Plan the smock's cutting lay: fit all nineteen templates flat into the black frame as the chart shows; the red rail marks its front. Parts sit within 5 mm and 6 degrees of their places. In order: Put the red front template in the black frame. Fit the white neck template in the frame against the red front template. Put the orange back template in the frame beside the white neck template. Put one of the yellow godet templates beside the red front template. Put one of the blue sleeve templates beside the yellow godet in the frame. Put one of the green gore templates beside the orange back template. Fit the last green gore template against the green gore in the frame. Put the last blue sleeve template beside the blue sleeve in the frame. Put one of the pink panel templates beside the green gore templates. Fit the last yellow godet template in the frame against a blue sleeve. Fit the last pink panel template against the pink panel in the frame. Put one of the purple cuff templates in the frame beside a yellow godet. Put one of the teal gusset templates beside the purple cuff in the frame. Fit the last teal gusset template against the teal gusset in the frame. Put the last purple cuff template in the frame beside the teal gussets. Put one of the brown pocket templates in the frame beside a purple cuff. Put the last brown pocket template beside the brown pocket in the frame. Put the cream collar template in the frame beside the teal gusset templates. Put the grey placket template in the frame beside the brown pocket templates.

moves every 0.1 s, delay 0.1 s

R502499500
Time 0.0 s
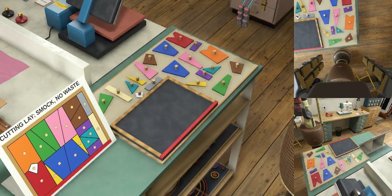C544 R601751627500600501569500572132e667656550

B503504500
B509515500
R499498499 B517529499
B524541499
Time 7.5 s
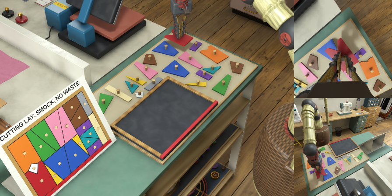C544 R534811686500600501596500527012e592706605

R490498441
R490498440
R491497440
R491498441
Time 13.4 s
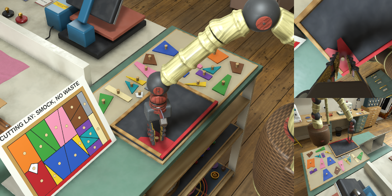C544 R503823535499600500596501527025e581683532

R500480504
R497474516500498501500
R493477533500496500500
R489486547500493500500
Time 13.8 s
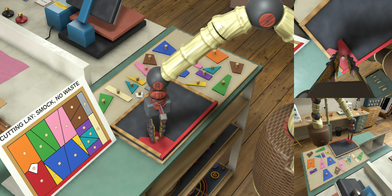C544 R503817537498600500596502528025e584680533

R486494554500490500500
R486498555500488500500
R486498554501488500500
R487497554501488500500
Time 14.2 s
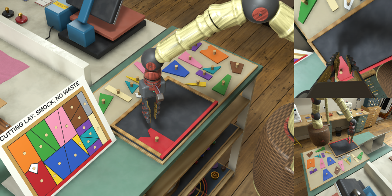C544 R498814558498600499592502540025e581682543

R487498554501487500500
R487499554501487500500
R486499554501488501500
R487501553501488501500
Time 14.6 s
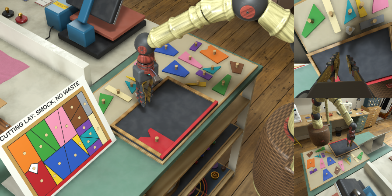C544 R492814581499600499583501556025e576688553

R488504549501488501500
R491509539501490500500
R495514526501493500500
R498512514502496501500
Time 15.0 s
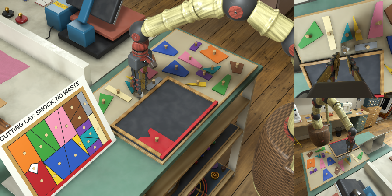C544 R487816601499600499573501568025e571696564

hold
hold
R502498499500500500500
hold
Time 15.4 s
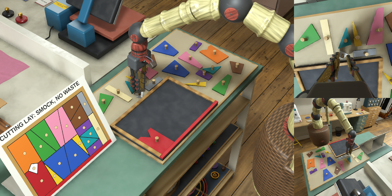C544 R486820605499600501570501571025e570698565

hold
R500505500
R500511499
R501513499
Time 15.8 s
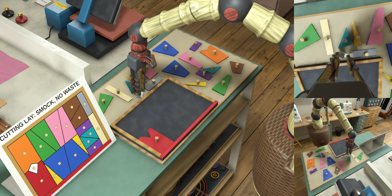C544 R486821605499600500570501571025e569699566

R501509499500500500500
R501504500
hold
hold
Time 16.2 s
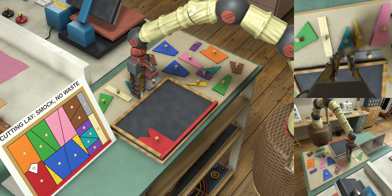C544 R486826605500600500570500571025e568701566

R502497500500500500475
hold
R501498500
hold
hold
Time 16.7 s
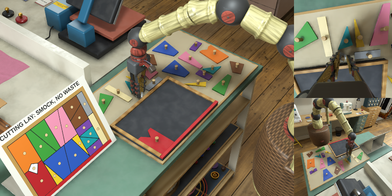C544 R486826605500600500570500571023e568702566

hold
hold
hold
hold
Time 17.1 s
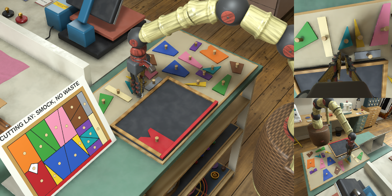C544 R486826605500600500570500571013e568702566

hold
R502485500
R502472498
R502463491500502500500
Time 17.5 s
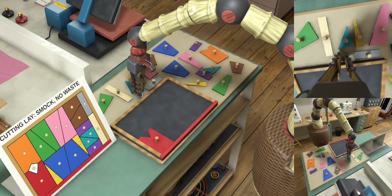C544 R486823605499600500570500571013e568701566

R504467481500505500500
R505477469500513500500
R506487460499522499500
R507495456499529499500
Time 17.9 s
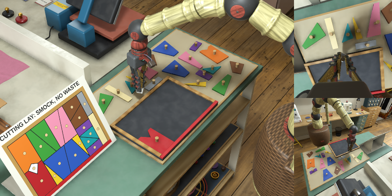C544 R487812595499600501579500561013e573693561

R506497456499533500500
R507498456499535500500
R508498455499536500500
R508498455499536500500
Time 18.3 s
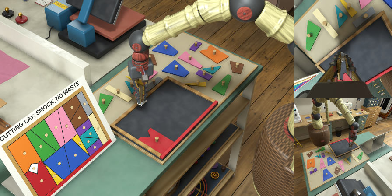C544 R488811577499600500598501519013e575688552

R507498455499536500500
R507498456499536501500
R507499457500535501500
R507502461500534500500
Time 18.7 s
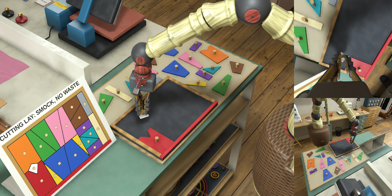C544 R490811558498600500595502468013e577685543

R506505467499532500500
R504507477499525501500
R503508486499516501500
R503505494499508500500
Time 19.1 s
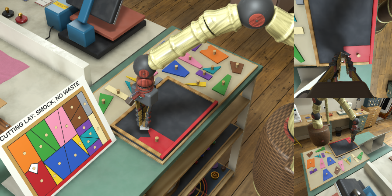C544 R491814546498600501575502434013e578684537

R502501498
R501498500500500500500
hold
R502499500
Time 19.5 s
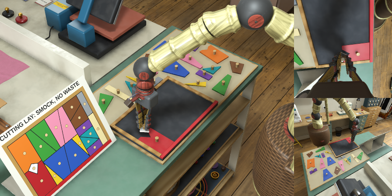C544 R491815545498600500572501430013e577684536

R503505500
R503511500500499500500
R503514500
R502511500
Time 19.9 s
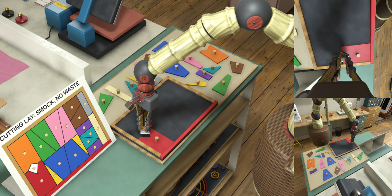C544 R492819545498600500572501431013e576686536

R502506500
R502503500
R503501500
R504500499
